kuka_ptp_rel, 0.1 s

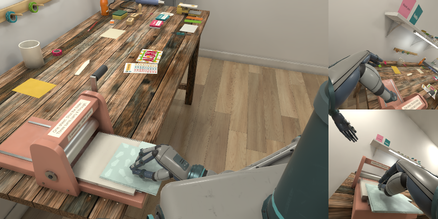R joints 73 42 67 135 -66 58 -64, 369 130 74, 34 78 -52, 56 29 78, 0, tips 15 42 122, 21 54 121, 4 51 123, -12 52 119, -28 75 108. L joints 143 140 91 138 -71 -87 100, 356 452 304, 76 -47 -45, -54 -84 -4, 93, tips 15 10 122, 21 -103 119, 4 -105 123, -13 -106 119, -28 -102 98. Torso joints 709. Camera -60 174 592, 77 -20 -61, -22 -98 4

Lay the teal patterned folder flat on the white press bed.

R: PTP_REL {A1 0.17, A2 -0.10, A3 -0.24, A4 -0.23, A5 -0.47, A6 -0.12, A7 0.96}
R: SET_thumb({thumb_x 0.0, thumb_y 6.4, thumb_z -3.1})
R: SET_index({index_x 0.0, index_y -2.7, index_z -0.9})
R: SET_middle({middle_x 0.0, middle_y -2.1, middle_z -1.0})
L: PTP_REL {A1 -0.12, A2 -0.52, A3 0.32, A4 -0.23, A5 0.23, A6 -0.19, A7 0.37}
SET_torso({t1 -2.6})
